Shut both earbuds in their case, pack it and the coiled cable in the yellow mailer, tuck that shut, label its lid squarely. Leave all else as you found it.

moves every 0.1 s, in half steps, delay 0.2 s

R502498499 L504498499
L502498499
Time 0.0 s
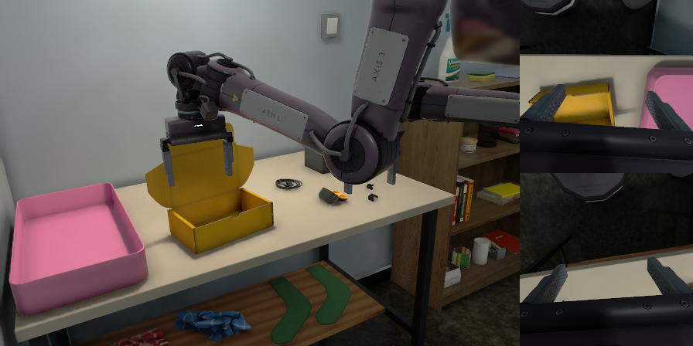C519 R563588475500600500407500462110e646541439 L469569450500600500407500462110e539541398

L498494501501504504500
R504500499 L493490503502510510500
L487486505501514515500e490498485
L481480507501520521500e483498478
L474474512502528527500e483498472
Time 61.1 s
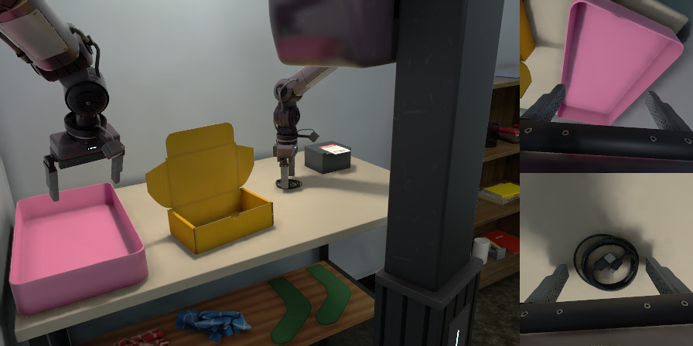C519 R522619569500600499474500403106e573505537 L413568442472591531427500432110e440478349

hold
R504498499500500500494
hold
R502498499
hold
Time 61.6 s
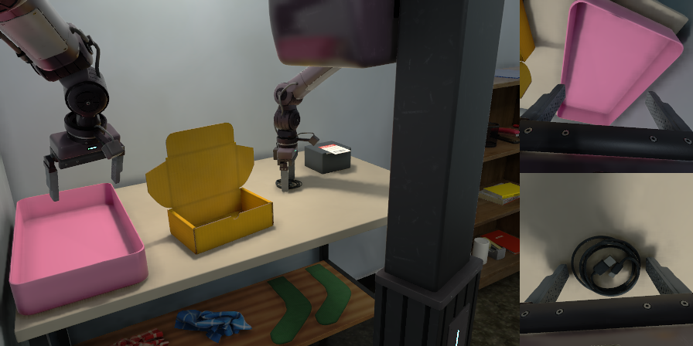C519 R522621569500600500474500403106e572506537 L414568442472591531427500432110e440477349

R502498499500500500494
hold
R504498499500500500494
hold
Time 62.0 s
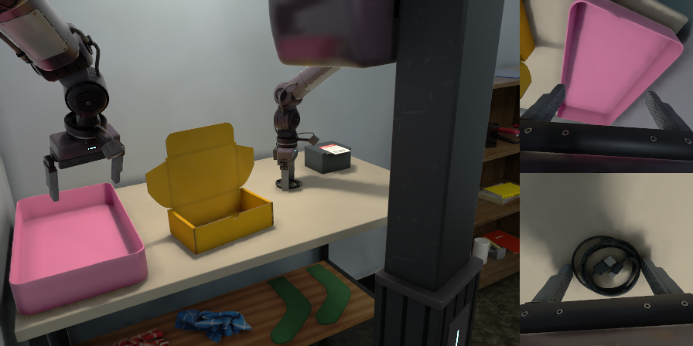C519 R522621569500600500474500403094e572506537 L414568442472591531427500432110e440477349

R502498499500500500494
hold
R502498499501500502494
hold
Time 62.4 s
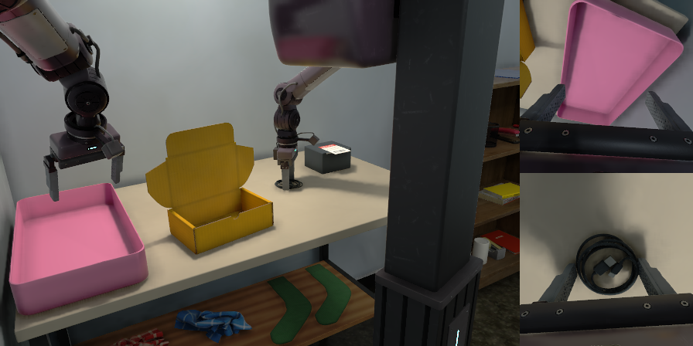C519 R522621569500600500474500403082e572506537 L414568442472591531427500432110e440477349

R504500499500500500494
hold
R501498497500500500494
hold
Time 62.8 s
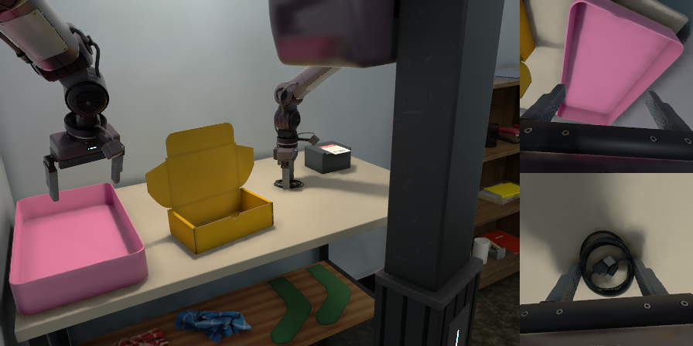C519 R522621569500600500474500403070e572506537 L414568442472591531427500432110e440477349

R504498499500500500494
hold
R502498499500500500494
hold
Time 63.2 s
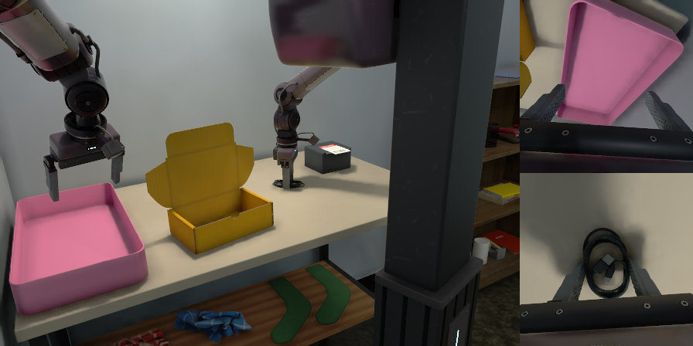C519 R522621569500600500474500403059e572506537 L413568442472591531427500432110e440477349

R502498499500500500494
hold
R502500499500500500494
hold
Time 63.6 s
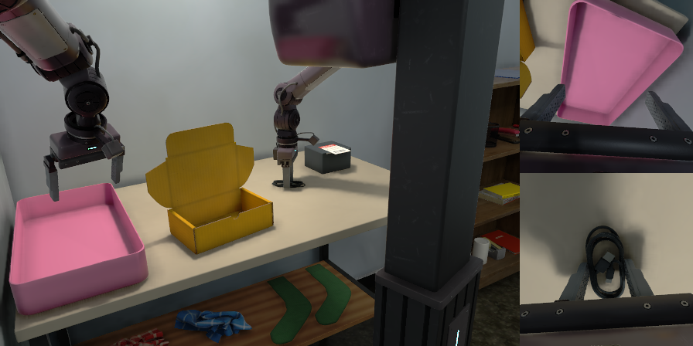C519 R522621569500600500474500403047e572506537 L414568442472591531427500432110e440477349

R503498497501500502494
hold
R504500499500500500494
hold
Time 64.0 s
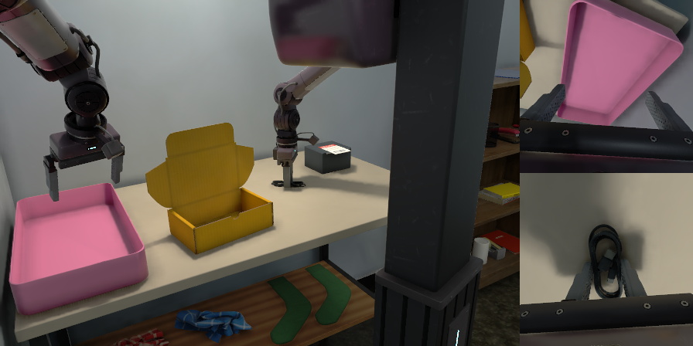C519 R521621569500600500474500403037e572506537 L413568442472591531427500432110e440477349

R502498499500500500494
hold
R502500499500500500494
hold
